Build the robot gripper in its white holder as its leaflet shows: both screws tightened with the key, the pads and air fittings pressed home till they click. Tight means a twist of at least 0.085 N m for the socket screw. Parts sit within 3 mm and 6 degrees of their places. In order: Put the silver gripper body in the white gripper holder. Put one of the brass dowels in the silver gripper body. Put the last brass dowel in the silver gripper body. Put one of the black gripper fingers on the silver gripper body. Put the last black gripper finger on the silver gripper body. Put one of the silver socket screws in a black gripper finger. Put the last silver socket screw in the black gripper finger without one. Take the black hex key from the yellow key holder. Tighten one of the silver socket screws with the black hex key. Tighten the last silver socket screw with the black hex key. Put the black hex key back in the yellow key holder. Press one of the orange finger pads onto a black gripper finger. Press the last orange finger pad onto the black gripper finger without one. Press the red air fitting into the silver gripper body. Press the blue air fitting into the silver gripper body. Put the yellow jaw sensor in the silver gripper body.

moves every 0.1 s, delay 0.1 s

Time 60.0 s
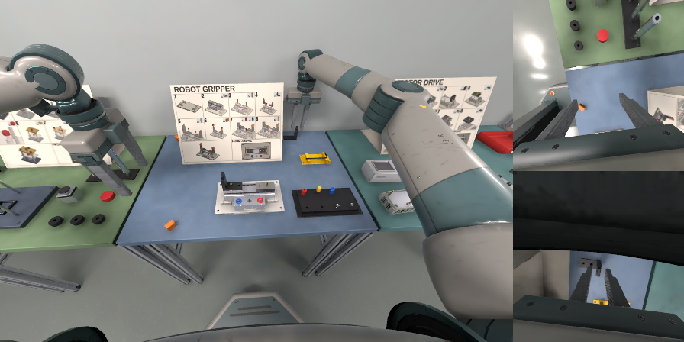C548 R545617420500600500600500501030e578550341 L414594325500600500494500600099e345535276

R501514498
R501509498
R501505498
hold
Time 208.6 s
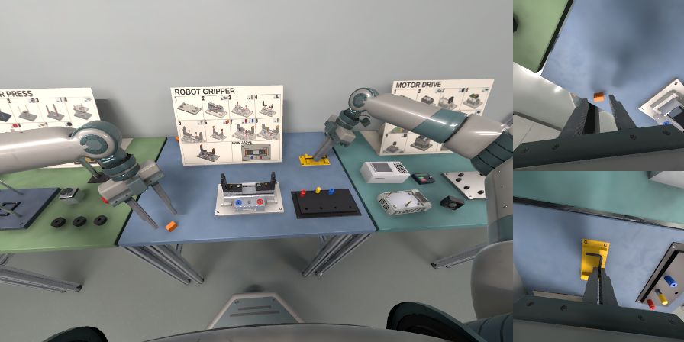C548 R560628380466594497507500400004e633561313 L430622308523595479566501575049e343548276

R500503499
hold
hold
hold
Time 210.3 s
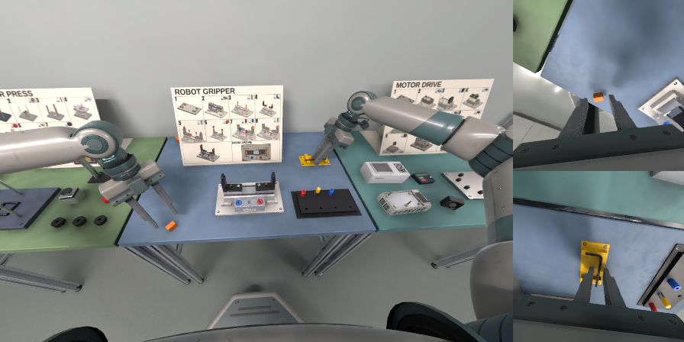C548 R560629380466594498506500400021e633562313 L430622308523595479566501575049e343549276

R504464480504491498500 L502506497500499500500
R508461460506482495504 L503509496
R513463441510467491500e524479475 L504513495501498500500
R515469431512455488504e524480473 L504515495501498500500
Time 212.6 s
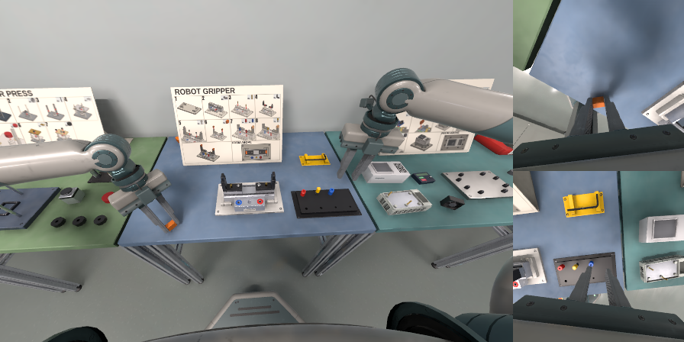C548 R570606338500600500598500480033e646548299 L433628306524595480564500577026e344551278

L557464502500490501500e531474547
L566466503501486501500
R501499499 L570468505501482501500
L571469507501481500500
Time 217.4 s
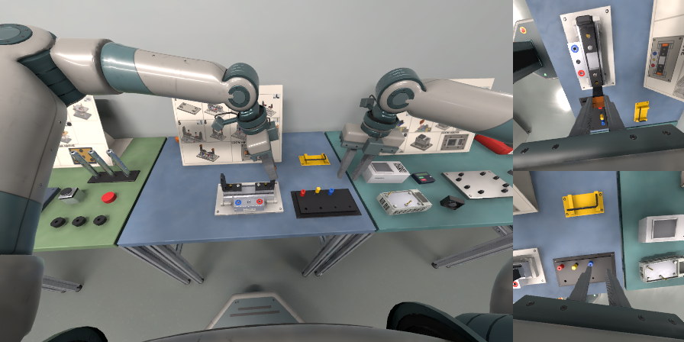C548 R570606337500600500598500480033e645548299 L511600335531595502495500600026e407525326

L499507499
L499506499
hold
hold
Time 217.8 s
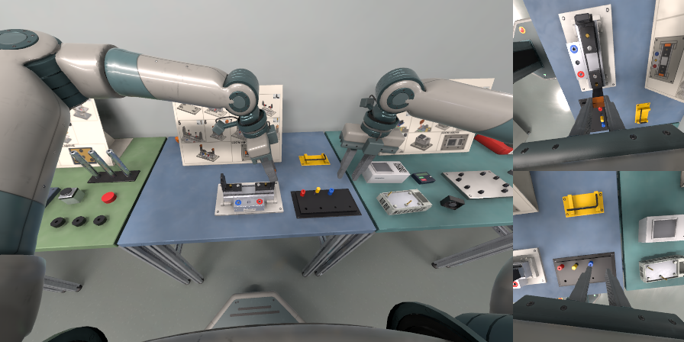C548 R570606337500600500598500480033e645548299 L512602335531595502495500600026e407527327

hold
L499501499
L499498499
hold
hold
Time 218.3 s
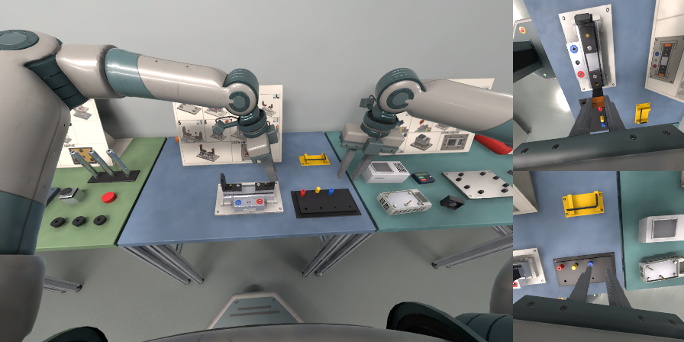C548 R570606337500600500598500480033e645548299 L512602335531595501495500600026e407527327

hold
hold
L499498499500500500517
hold
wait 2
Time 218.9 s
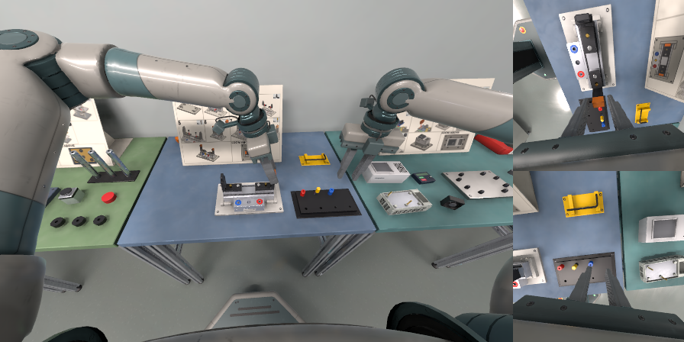C548 R570606337500600500598500480033e645548299 L512602335531595501495500600043e407526327

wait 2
L499487499
L497474499e499485495
L488457500e489476489
L476450500500499500500
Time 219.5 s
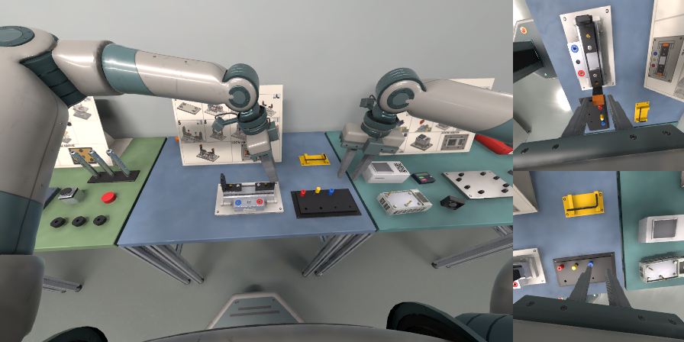C548 R570606337500600500598500480033e645548299 L511599335531595501495500600043e407524326

L456456501500498500500
L439471502500497500500
L427488503500495501500e437505470
L423499503500494501500e436509466
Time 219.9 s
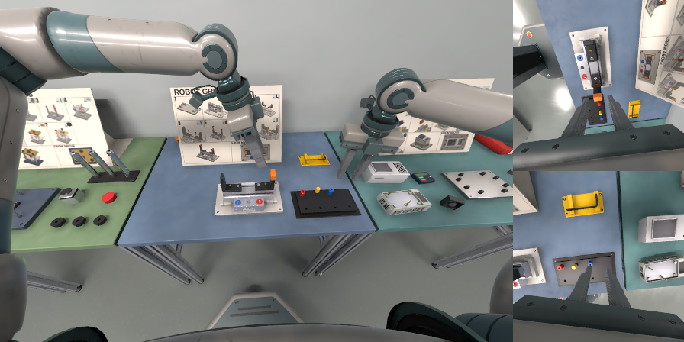C548 R570606337500600500598500480033e645548299 L499585336531595502493500600043e395518319

L423504503499493501500e438512463
L423506503499492501503e440515460
L423506503499491501500e443516457
L422506504500491501500
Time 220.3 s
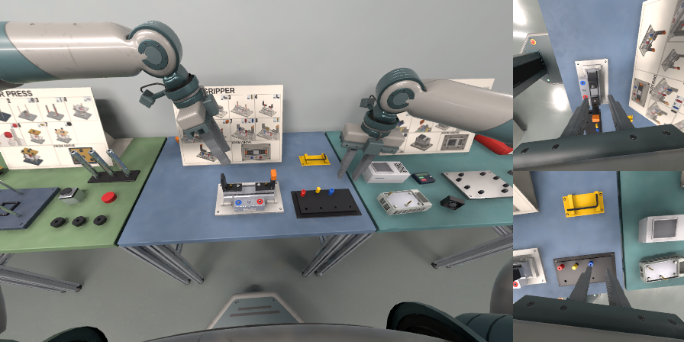C548 R570606337500600500598500480033e645548299 L474585337530595504485500599046e373521307

L422506504500490501500
L422507506500490501500
L425507513500490501500e464518458
L428507522500490501503e473516466
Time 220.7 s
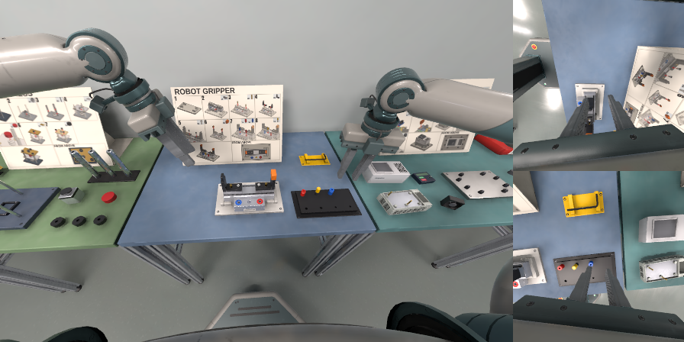C548 R570606337500600500598500480033e646548299 L448587339529595508474500597046e355528290

L436507536500490501500e485512481
L445508548500490501500e496509497
L457508561500490501500
L466508568500490502500
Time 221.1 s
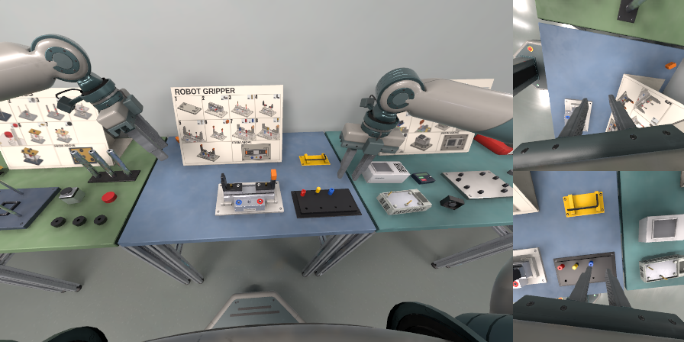C548 R570606338500600500598500480033e646548299 L425590350528595510463501593049e348533281

L473507572501489501500
L476507573501489501500e527502538
L477506574502489501500e531501540
L477506574502490501500e536503544
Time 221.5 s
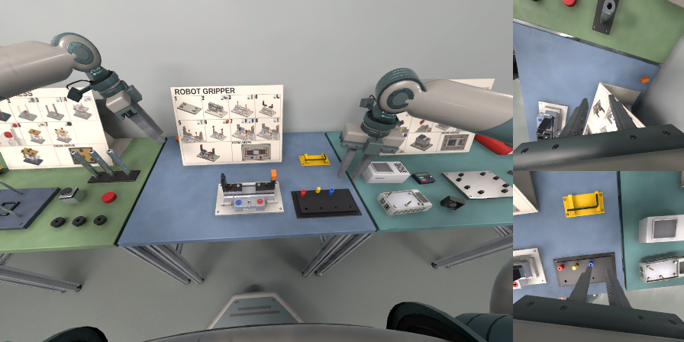C548 R570606337500600500598500480033e645548299 L414593373527596513453502588049e354535290

L477509574502490501500e540506545
L477514572502490500500e544510547
L480526565502490500500
L483538555502490500500
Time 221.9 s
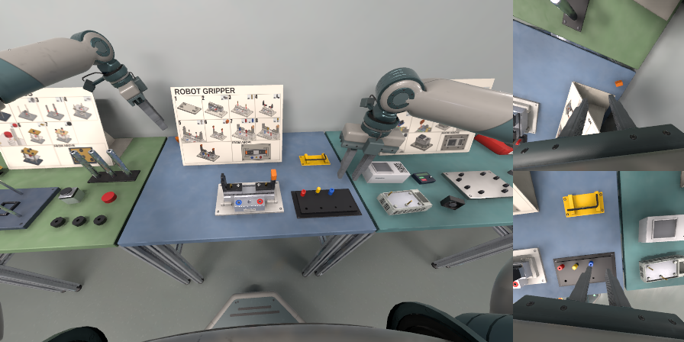C548 R570606337500600500598500480033e646548299 L405596397525596516443502582049e366536304

L489548539502491501500
L493550525502492501500
L498545513502494501500
L500536505502495500500e504518504
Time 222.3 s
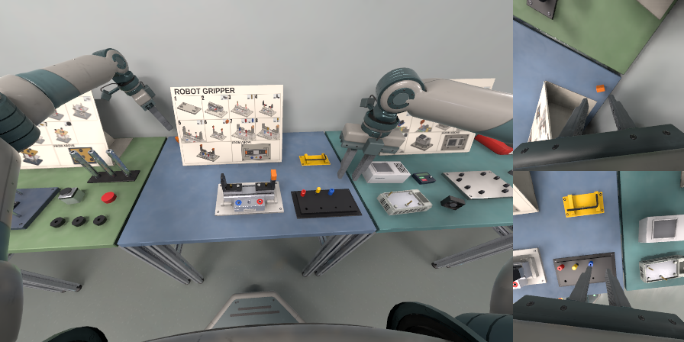C548 R570606337500600500598500480033e645548299 L400610412523595519435501576049e376545314

L502525501
L501516500501498500500
hold
hold
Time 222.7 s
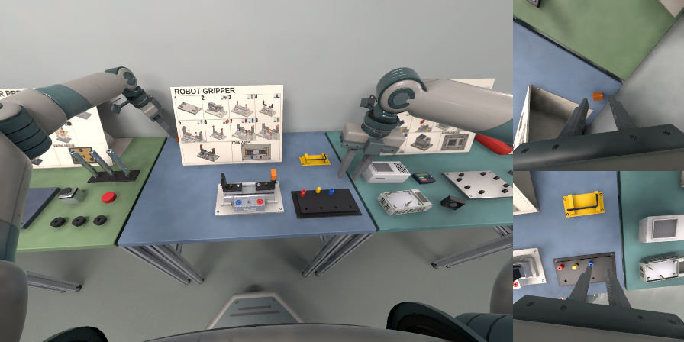C548 R570606337500600500598500480033e646548299 L400621414523595521432500573049e376550315

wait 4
L501499498
hold
L501498498
hold
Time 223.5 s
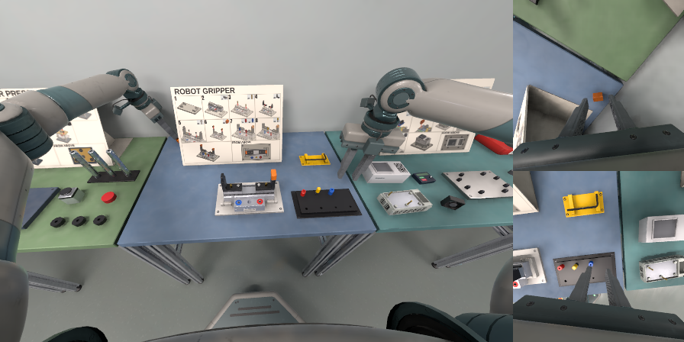C548 R570606337500600500598500480033e646548299 L400621414522595521431500573049e376550315

hold
hold
L502507500500501500500
L504515502
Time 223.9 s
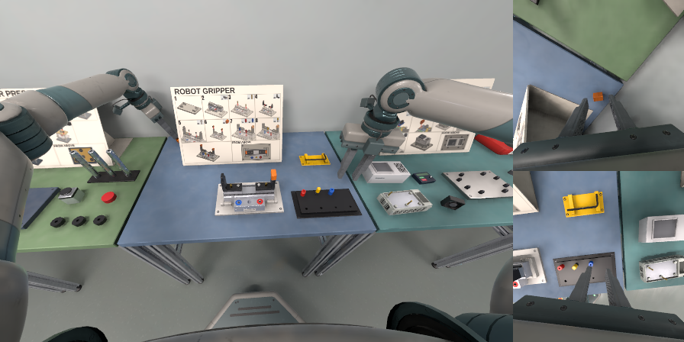C548 R570606337500600500598500480033e646548299 L400621414522595521431500573049e376550315

L506521503500502500500
L506521503
L504517502
L503511501
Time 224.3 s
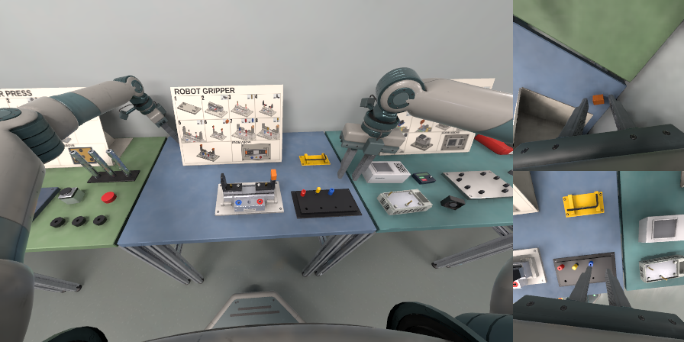C548 R570606337500600500598500480033e646548299 L402628415523595520433500574049e379553316

L501506500
L501502499
hold
hold
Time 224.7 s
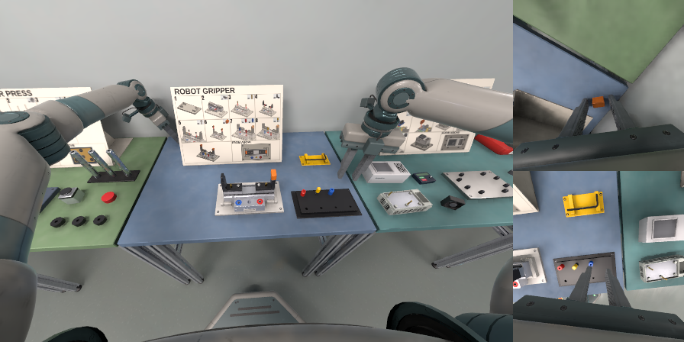C548 R570606337500600500598500480033e646548299 L403631416523595521433500574049e380555317

L500499498500500500460
L500498499500500500460
L500498499500500500462
hold
hold
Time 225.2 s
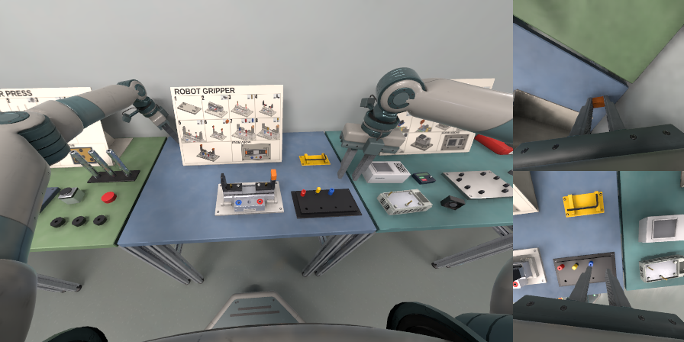C548 R570606337500600500598500480033e646548299 L403630416523595520433500574026e380555317

L500499498
hold
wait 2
L500488496
L500477489
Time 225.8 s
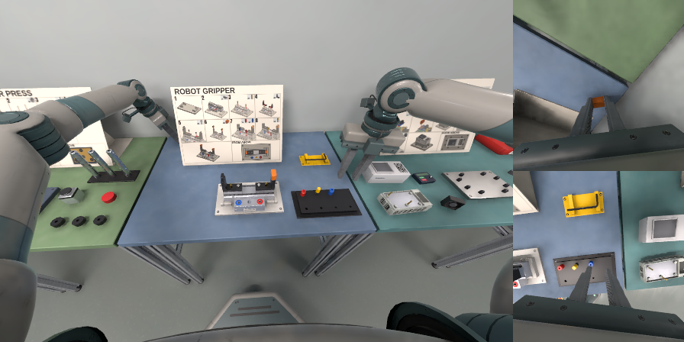C548 R570606337500600500598500480033e646548299 L403630416523595520433500574026e380555317

L501469473500501500500e474478480
L502470454500503500500
L503473437500506500500
L504477426499508500500
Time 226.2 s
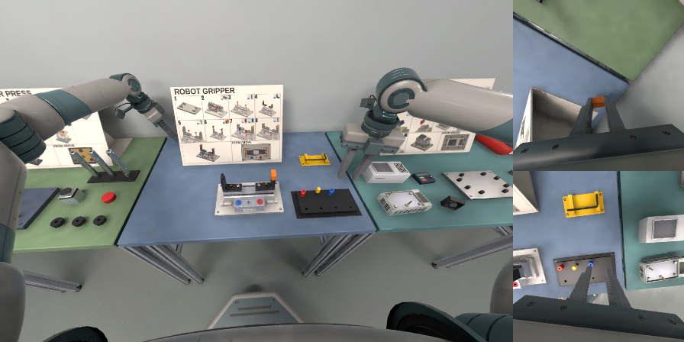C548 R570606337500600500598500480033e645548298 L403623409522595521433499574026e371549311

L504480420498510500500e454486449
L504482418498512500500
L505482418498513500500
L505482418498514500500
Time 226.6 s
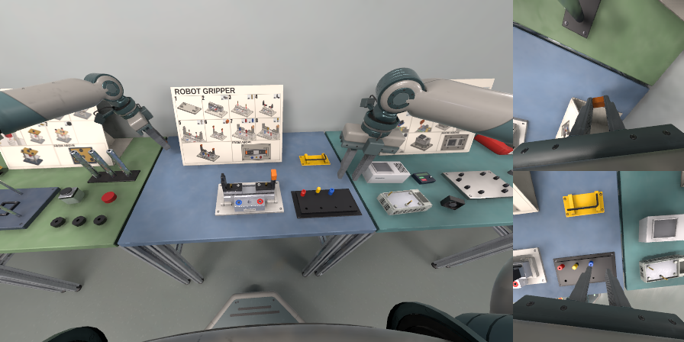C548 R570606337500600500598500480033e646548299 L404615384523595519441498581026e355544293

L508481419498514500500e471496452
L512480420498515499500e476497456
L525479427498515499500e484495468
L539478435498515499500e494493485
